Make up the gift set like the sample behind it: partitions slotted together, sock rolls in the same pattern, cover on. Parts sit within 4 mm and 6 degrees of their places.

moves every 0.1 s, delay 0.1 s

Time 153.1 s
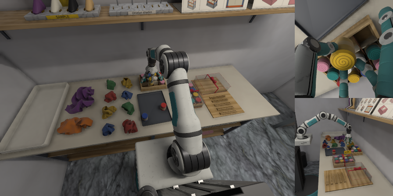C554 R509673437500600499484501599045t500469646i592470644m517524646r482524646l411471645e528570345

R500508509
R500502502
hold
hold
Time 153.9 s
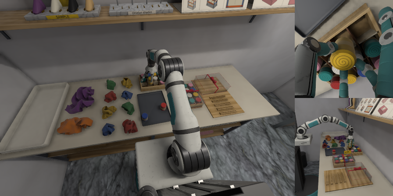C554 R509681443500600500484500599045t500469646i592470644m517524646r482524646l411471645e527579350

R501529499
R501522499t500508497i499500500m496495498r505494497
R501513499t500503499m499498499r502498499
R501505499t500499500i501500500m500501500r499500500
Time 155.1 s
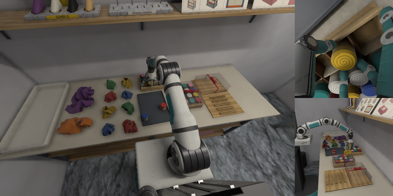C554 R509695443500600500484500599055t500464646i593470643m520528647r479529647l409470644e527586353

Ri513496491l487496492
Rt500499500i511496492m501501500l489497493
Ri508497494l491497493
Ri506498495l492498494
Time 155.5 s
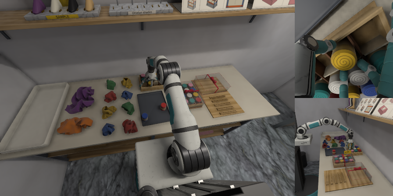C554 R509695443500600500484500599057t500463646i608465633m522530647r479529647l394465635e527586353

R502492498
R502480498l497499497
R500472490
R497472475i502499498
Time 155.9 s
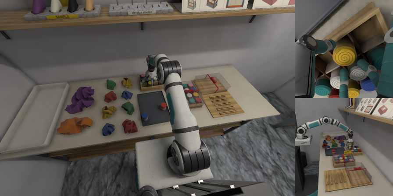C554 R509690442500600500484500599058t500463646i611464631m522530647r479529647l388464630e527583352

R495480460
R494490451
R493498447
R493500447
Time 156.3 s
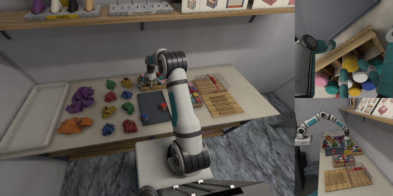C554 R506683425500600501484499599058t500463646i613463629m522530647r479529647l387464629e526566343

R493500447
R493500447
R494500446
R494500446
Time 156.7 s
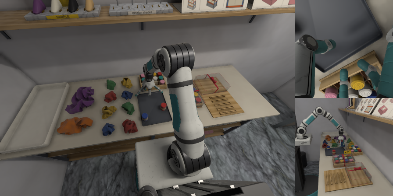C554 R503684403500600501484499599058t500463646i613463629m522530647r479529647l387463629e525553332

R493500447
R493500447
R494500447
R493500447
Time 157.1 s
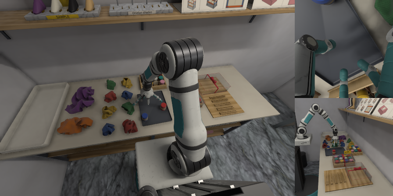C554 R500684381500600501484499599058t500463646i613463629m522530647r479529647l387463629e524544320

R493500447
R493501448
R495504456
R497510470
